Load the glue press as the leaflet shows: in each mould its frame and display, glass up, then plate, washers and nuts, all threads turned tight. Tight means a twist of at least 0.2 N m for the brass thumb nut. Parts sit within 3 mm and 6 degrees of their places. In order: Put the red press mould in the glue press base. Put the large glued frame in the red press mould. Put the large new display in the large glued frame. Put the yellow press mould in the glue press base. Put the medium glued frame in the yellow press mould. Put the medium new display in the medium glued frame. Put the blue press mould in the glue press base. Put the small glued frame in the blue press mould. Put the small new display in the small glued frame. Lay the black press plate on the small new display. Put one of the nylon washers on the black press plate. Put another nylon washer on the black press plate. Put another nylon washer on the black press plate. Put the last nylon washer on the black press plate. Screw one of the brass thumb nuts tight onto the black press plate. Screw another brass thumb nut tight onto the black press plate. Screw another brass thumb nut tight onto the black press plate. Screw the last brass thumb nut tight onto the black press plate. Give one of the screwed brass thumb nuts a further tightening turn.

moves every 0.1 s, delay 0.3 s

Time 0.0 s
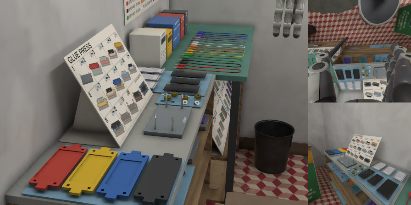C523 R608583602500600500465500406152t500408676i530590678m500590678r470590678e651462529

hold
B504500498
B514500493
B527500485
B540499479
B549499473
B556499471
R500500501 B559498469
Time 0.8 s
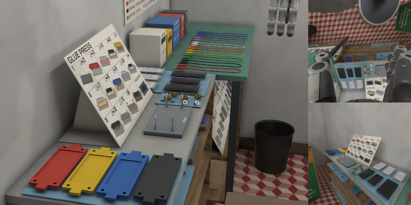C523 R603583607500600500462500407152t500408676i530590678m500590678r470590678e645462532

B558498469
B554499473
B547499476
B537499479
B525499487
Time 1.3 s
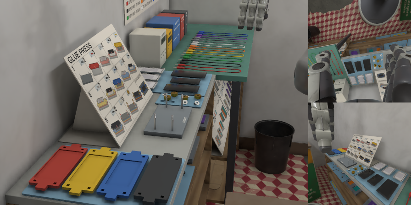C523 R586583627500600500452500412152t500408676i530590678m500590678r470590678e620462547

B512500495
R501499498
hold
hold
hold
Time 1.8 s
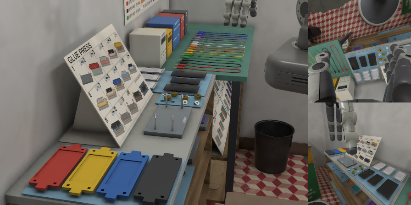C523 R579583637500600500447500415152t500408676i530590678m500590678r470590678e606462557

R492504492t500506500i500494500m500494500r500494500
R483508482500502500500t500512500i500488500m500488500r500488500
R473512473500509500500i500489500m500489500r500489500
R465516467500515500500t500509499i500490499m500490499r500490499
R461518463500519500500t500507499i500492499m500491499r500491499
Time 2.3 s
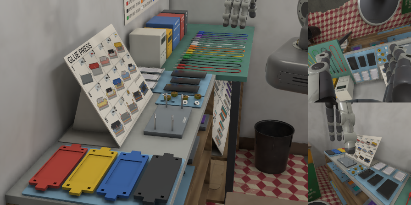C523 R577584634500600500447500415152t500411677i530586679m500586679r470586679e606462556

R460518461500523500500t500507500i500496500m500496500r500496500
R460518461500525501500t500501500
R461518462500525501500t500497500i500498500m500499500r500499500
R461518462500525501500t500502500i500498500
R461518462500526501500m500498500r500498500
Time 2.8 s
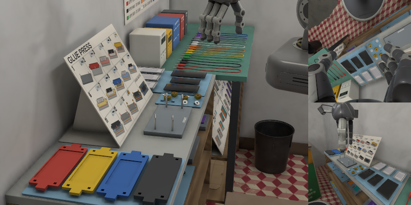C523 R556593615501600500421501439124t500425676i530572678m500572678r470572678e603462554

R461518462499526501500t500503500
R461518462499525501500t500505500i500497500m500497500r500497500
R460518462500525501500t500500499i500499500m500499500r500499500
R459518461500524501500t500501500m500501500r500501500
R461518462500520501500i500501500
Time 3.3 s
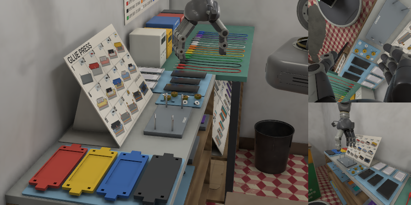C523 R534604593501600500401501484121t500426676i530571678m500570678r470570678e594464556

R465517466499516501500m500501500r500501500
R472513474499510501500
R480508482500504501500
R489504490
hold
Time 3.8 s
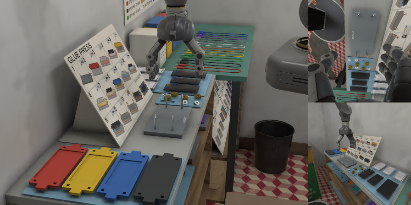C523 R513614573501600500403501523120t500427676i530570678m500570678r470570678e577469557

hold
hold
hold
R496500490t500506500i500494500m500494500r500494500
R491500478t500512500i500488500m500488500r500488500
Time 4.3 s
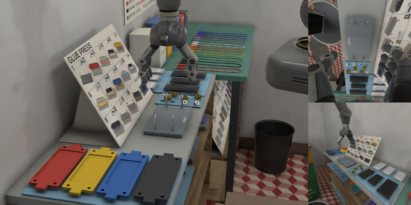C523 R509615569501600500403500524120t500427676i530570678m500570678r470570678e572471557

R485503464i500488500m500488500r500488500
R480505454500500501500t500508500i500488500m500488500r500488500
R477507448t500505500i500495500m500495500r500495500
R477508446t500505500i500495500m500495500r500495500
R477507445500500501500t500507499m500497500r500497500
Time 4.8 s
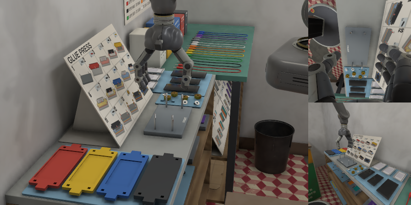C523 R504616557500600500403500524099t500437676i530559678m500559678r470559678e569472554

R477507445t500499500
R477508445t500506500i500494500m500494500r500494500
R477508445500500501500t500503500i500499500m500499500r500499500
R477507445500500502500t500507500i500497500m500497500r500497500
R476507446t500501500i500502500m500502500r500502500
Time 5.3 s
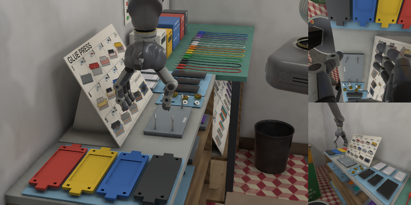C523 R491620527500600501403500525087t500442676i530553678m500553678r470553678e558477542

R473510449
R468513454
R459517468
R452520484500500502500
R452522498
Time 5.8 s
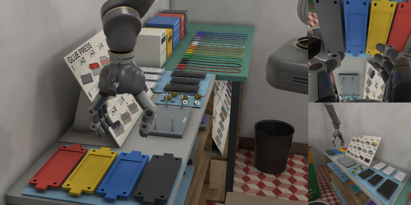C523 R476625497499600501403498525082t500446676i530551678m500552678r470552678e546488527

R457522507
R468518509
R481514507
R492507504
hold
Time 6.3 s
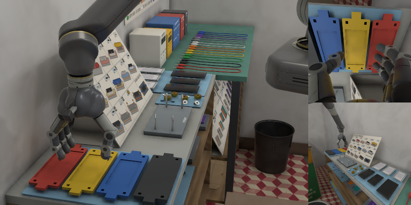C523 R452637492498600502403498525083t500446676i530552678m500552678r470552678e530509521

hold
R500500501
R500501501
R501505501499500501500
R502509501
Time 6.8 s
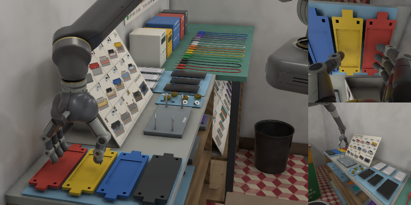C523 R449640493497600501403497525083t500446676i530552678m500552678r470552678e527515521

R501511501
R501510500500499500500
R505506499
R509501498
R511500498
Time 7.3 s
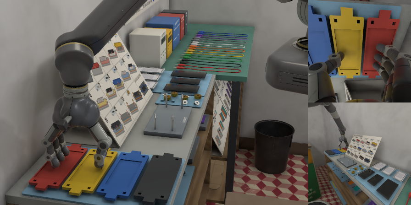C523 R449644493497600500403497525083t500446676i530552678m500552678r470552678e526516522

R511500498
R511500497
R510498497
R509492498499500498500
R509487498499500496500t500498499
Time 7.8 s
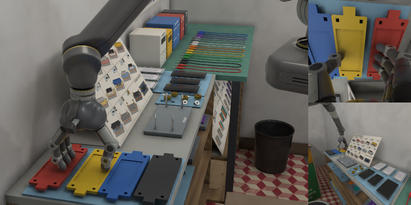C523 R454645492496600500403496524082t500447676i530552678m500552678r470552678e528514521

R514488497499500493500t500499500
R522493494498500489500
R520496494498500490500
R514498497499500494500
R508499498499500497500
